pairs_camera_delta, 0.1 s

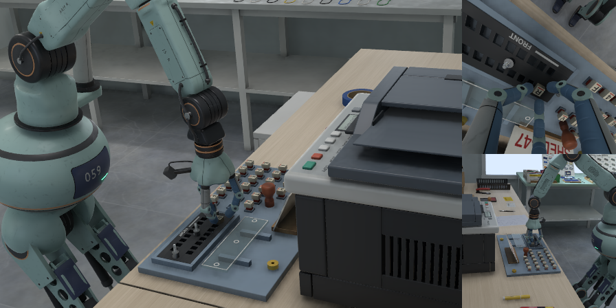R -29 128 1539, 10 88 45, 41 -46 79, 28, tips 0 -20 147, 20 12 147, -19 12 147. Base. Camera 811, -9 -90 -42

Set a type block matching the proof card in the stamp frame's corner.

position x=+2 y=-19 z=+1 grip=+1 thumb thumb_x=+0 thumb_y=-1 thumb_z=+0 index index_x=-1 index_y=+0 index_z=+0 middle middle_x=+0 middle_y=+0 middle_z=+0 | base forward=+0 left=+0 turn_left=+0.0
